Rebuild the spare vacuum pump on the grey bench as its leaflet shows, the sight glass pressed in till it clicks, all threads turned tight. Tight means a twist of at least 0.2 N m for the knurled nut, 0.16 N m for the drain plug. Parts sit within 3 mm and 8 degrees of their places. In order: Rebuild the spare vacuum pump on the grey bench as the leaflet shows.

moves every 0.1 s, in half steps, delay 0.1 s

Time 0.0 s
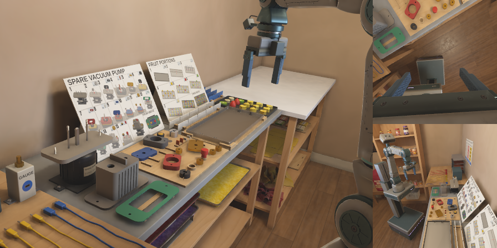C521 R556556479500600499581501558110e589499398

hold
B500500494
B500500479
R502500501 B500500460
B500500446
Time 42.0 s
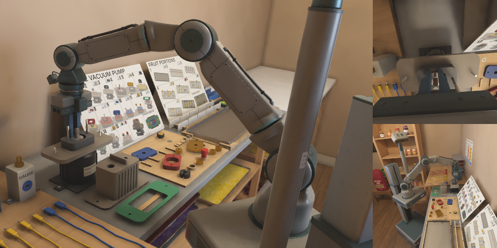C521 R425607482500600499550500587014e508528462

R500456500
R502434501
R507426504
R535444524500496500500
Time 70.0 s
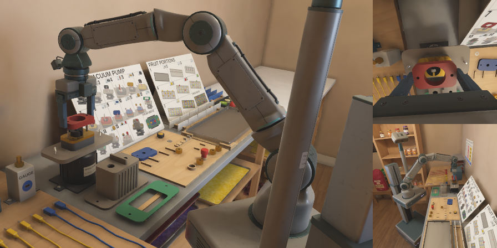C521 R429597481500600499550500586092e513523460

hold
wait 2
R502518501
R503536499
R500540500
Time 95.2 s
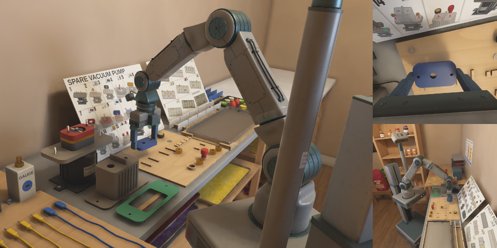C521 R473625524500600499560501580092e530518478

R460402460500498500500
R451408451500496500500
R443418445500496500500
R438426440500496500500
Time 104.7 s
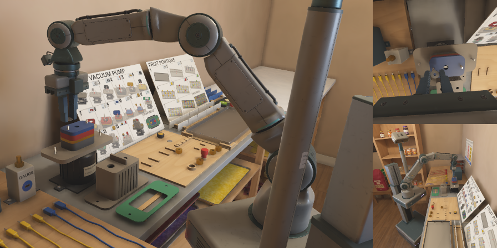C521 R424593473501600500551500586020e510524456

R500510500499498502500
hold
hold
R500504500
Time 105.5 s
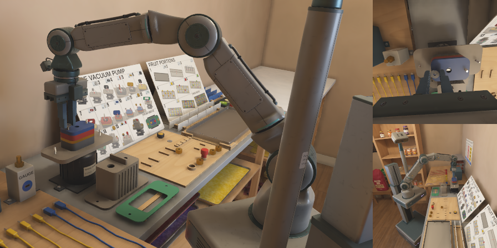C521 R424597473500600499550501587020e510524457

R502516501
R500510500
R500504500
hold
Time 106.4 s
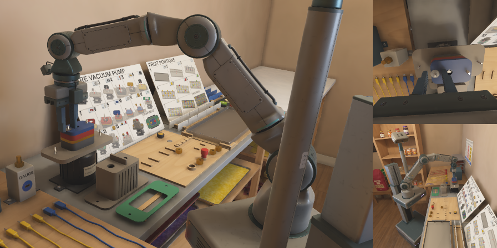C521 R424599473500600499550501587030e510524457

R502498501
R503480504
R510462512
R528458534500502500500
R548468557
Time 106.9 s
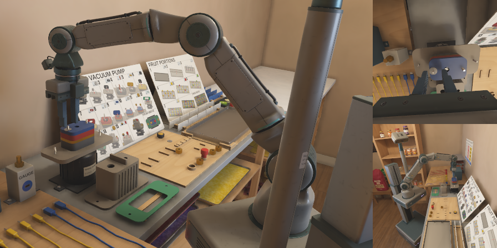C521 R427593476500600499550501586030e512522457

R563486576500502500500
R570502584
R573516587500502500500
R571524586
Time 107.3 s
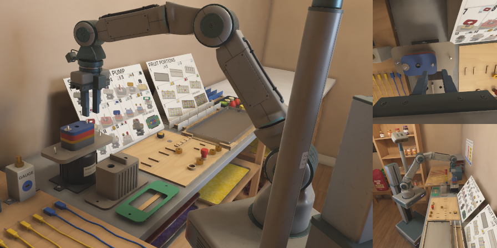C521 R438592490500600499551501586030e519518461

R569530586500502500500
R570534584501502498500
R570538584
R568540583500502500500
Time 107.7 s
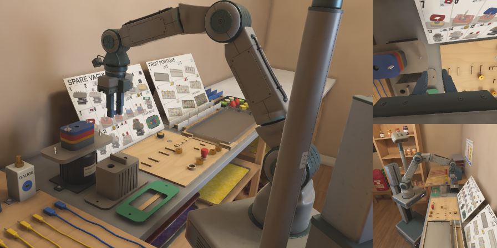C521 R455600510500600499553501585030e528515469

R567542585
R567544582500502500500
R567546580
R566546579
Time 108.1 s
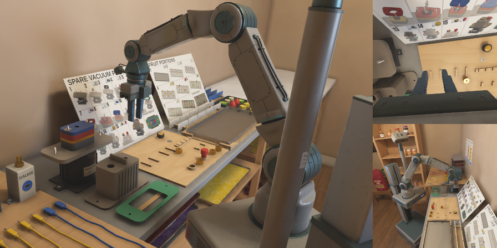C521 R468609527500600499554501584030e532517476

R567550580500502500500
R566552579
R564554578502502501500
R562556578502502501500
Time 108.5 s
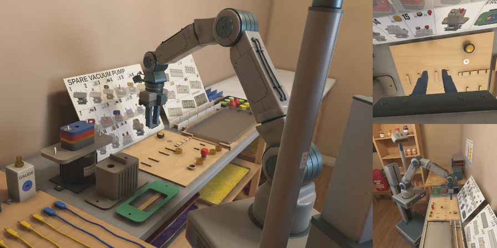C521 R482620544499600499555501584030e535521486

R558558571501502498500
R553556564
R543552553500502500500
R535546542
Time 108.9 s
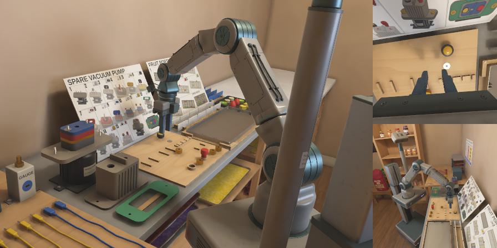C521 R493631557500600499556501583030e537528496

R522540527
R511530514
R504516506
hold
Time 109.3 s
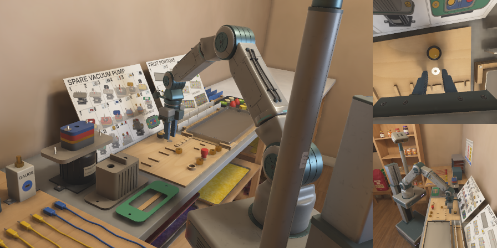C521 R496638561500600499556501583030e537532500

hold
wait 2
R500508500
R500516500
R500518500
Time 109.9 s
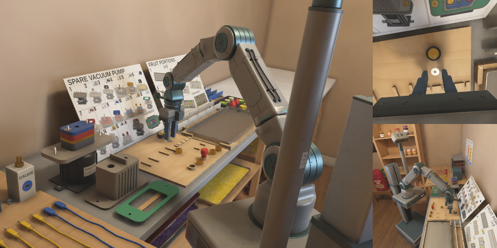C521 R496638561500600499556501583030e537532500

R500512500
R500508500
hold
hold
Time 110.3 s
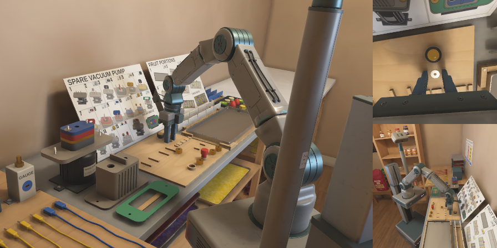C521 R496641561500600499556501583030e536533501

R500502500500500500470
hold
hold
hold
R501498498
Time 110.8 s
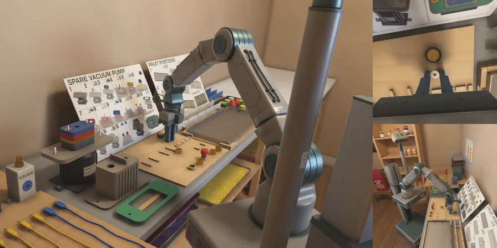C521 R496641561500600499556501583020e536533501

R496484494
R488466488
R474450471
R460444454500498500500
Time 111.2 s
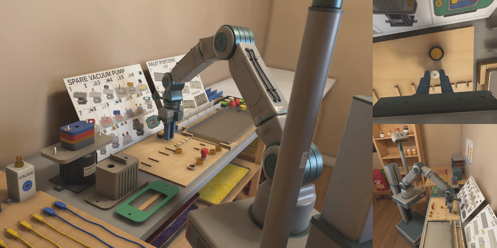C521 R493635559500600499556501583020e536530497

R448442439
R442442433500498500500
R441444430
R439446430500498500500
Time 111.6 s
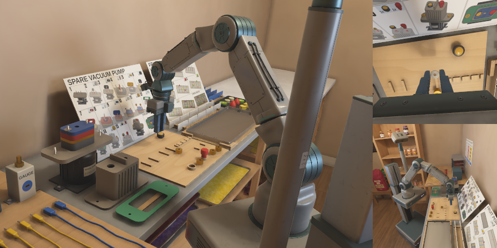C521 R482623545500600500555500584020e534523487

R437446429
R435448428498498499500
R436450426498498499500
R436452426500498500500
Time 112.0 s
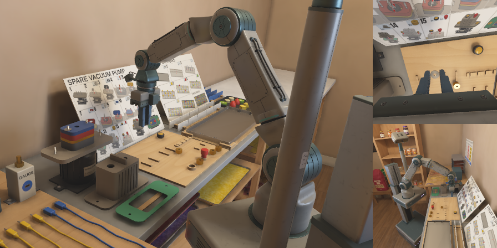C521 R469612530500600499554501584020e531518478

R436452426500498500500
R436452426
R436454426500498500500
R434458425
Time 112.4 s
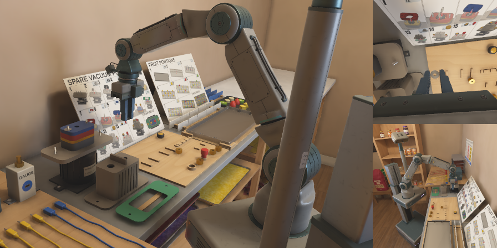C521 R456602514500600500553500585020e527517471

R434460425500498500500
R434462425
R438466427499498502500
R442472431
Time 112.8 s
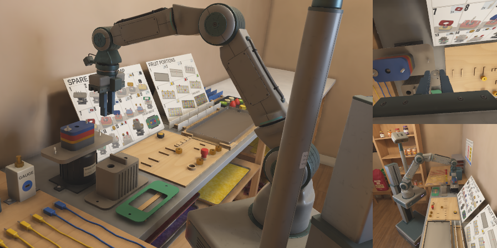C521 R442595499500600500552500586020e522518465

R451482442500498500500
R459492453
R472508471498498499500
R487516487
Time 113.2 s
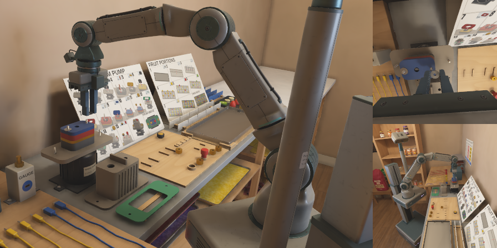C521 R434593489500600500551500586020e516520462

R497516496
hold
hold
hold
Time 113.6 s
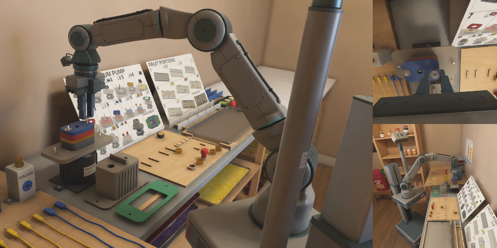C521 R433595488500600499550501586020e516521462

R501504503
R502510501
R500512500
R500512500
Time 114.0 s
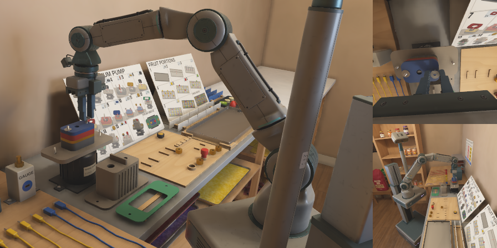C521 R433596488500600499550501586020e516521462

R500514500
R502514501
R500510500
hold
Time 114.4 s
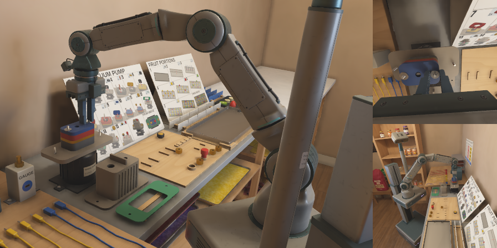C521 R433599488500600499550501586020e515522463

hold
hold
R500498500500500500515
hold
hold
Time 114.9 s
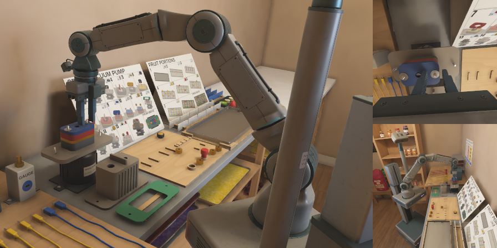C521 R433599488500600499550501586035e515522463

hold
R502490501
R505472503
R522462513502492501500
R548470530502480501500
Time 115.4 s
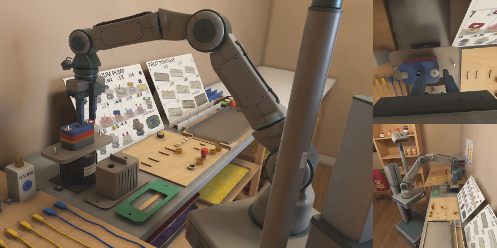C521 R434595489500600499550500587035e517520462

R573488547500472500500
R586508556498468499500
R588524557500466500500
R589532555500466500500
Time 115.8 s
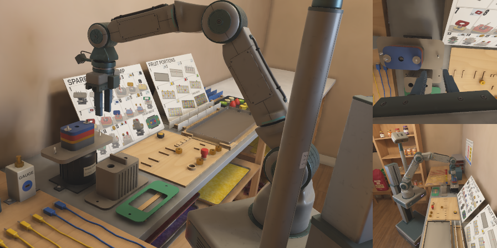C521 R449594498500600499531501595035e529513465

R589536555500466500500
R588540557500466500500
R586544556500466500500e534490512
R584546555501466498500
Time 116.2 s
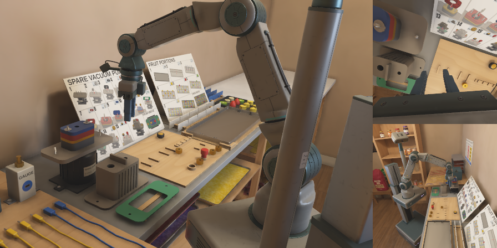C521 R465601509500600499510501599035e536511468

R583548552501468498500
R583552552500468500500
R583554552500468500500
R582556552500470500500
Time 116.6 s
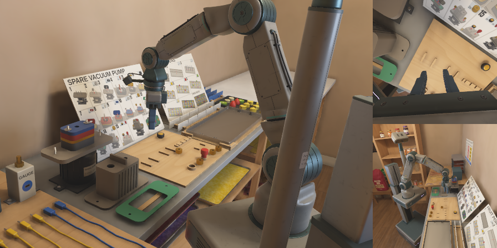C521 R484613521500600499483501599035e544510474

R576558549500472500500
R569558545500472500500
R557556537501476498500
R546552529501482498500
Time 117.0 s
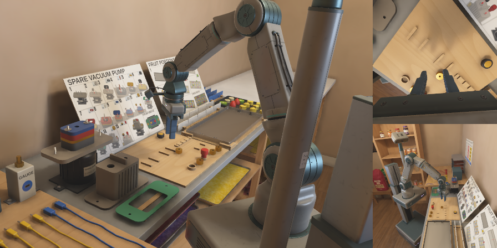C521 R499625531500600499463501593035e548513482

R532544520500488500500
R519534512500494500500
R508522506
R502510501
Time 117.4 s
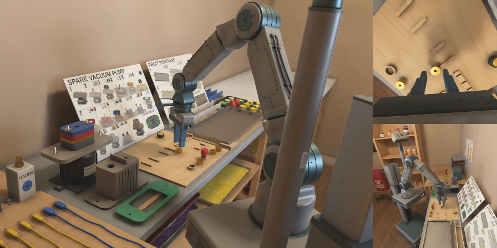C521 R505633535500600498457501590035e548516486

hold
hold
hold
R500512500
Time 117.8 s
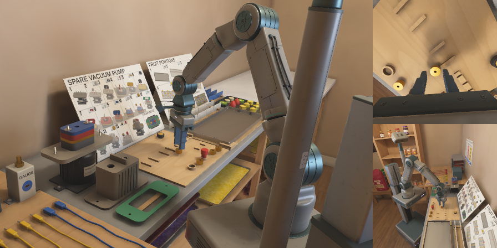C521 R505634535500600499457501590035e548516486

R500524500
R500528500
R500522500
hold
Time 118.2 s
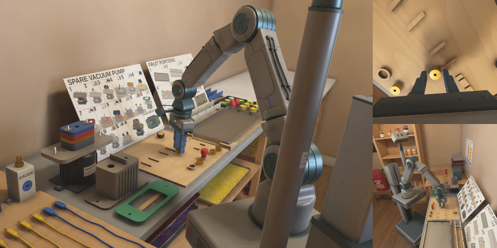C521 R505639535500600499457501590035e547518489

hold
R500500500
hold
R500500500500498500465
hold
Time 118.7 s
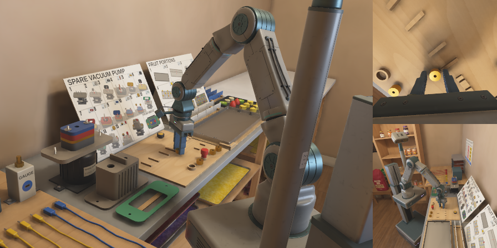C521 R505639535500600499456501590027e546518489

hold
hold
R500496500
R496480498
R490460493
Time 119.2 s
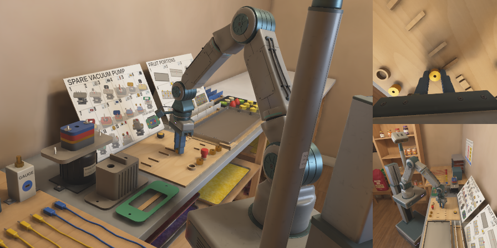C521 R505638535500600499456501590025e547518488

R471444477
R452438461500498500500
R434438449500496500500
R426440443500496500500
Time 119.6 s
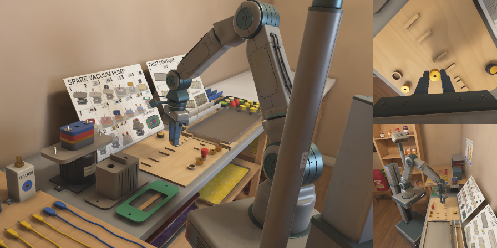C521 R496626528500600499455501589025e546513480

R420442440500496500500
R418444440500496500500
R419446438500494500500
R419448438
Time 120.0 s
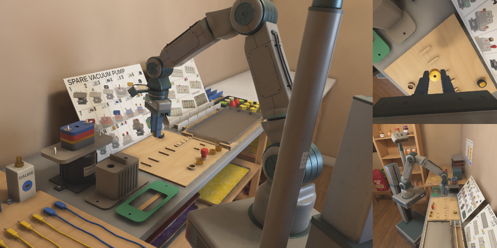C521 R482615517500600499452501588025e543511475

R417448437499496502500
R417450437499496502500
R417452437500494500500
R417454437500494500500
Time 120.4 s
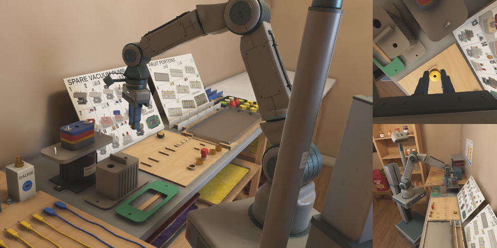C521 R465605504500600499450501586025e538510469

R416456436
R414458435500496500500
R414460435500494500500
R414462435
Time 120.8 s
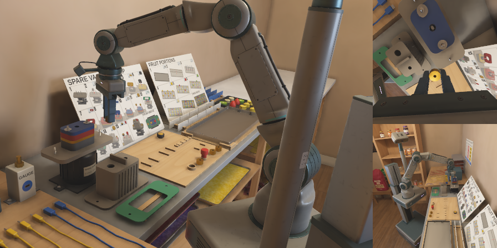C521 R447596490501600500446501584025e530513466

R417466437500496500500
R422474441499496502500
R432486448499496502500
R446498460
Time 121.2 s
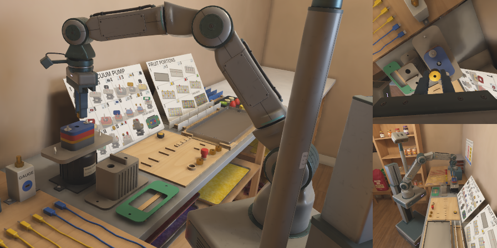C521 R430589477500600499444501583025e518520463

R466512474500498500500
R486522488
R497516496
R500506500
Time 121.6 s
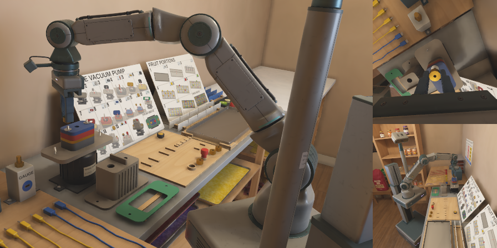C521 R424592473501600499443501582025e511525462

hold
hold
R500504500
R500508500
R500512500
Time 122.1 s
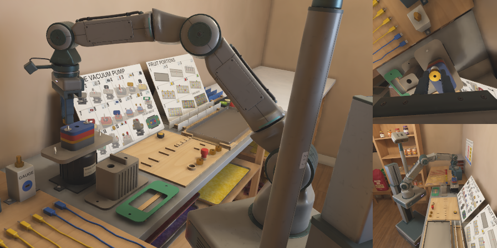C521 R424593473501600499443501582025e511525462

R502510501
R502510501
R500510500
hold
